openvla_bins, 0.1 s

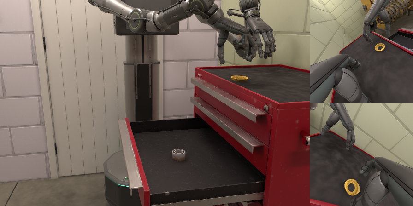R 305 -168 1065, 12 96 26, 99 -12 -5, 81, tips 17 5 148, 28 104 149, 7 105 149, -12 48 78, -26 46 71. L 439 -221 1251, 0 96 27, -22 -26 94, 114, tips 18 13 147, 25 -124 148, 5 -124 149, -15 -125 145, -33 -123 122. Camera 501, -1 -96 -26

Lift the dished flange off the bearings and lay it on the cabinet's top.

127 126 127 128 128 128 179 128 128 128 128 128 128 128 128 128 128 128 128 128 128 128 128 128 128 128 128 128 255 128 128 128 128 128 128 128 128 128 128 128 128 128 128 128
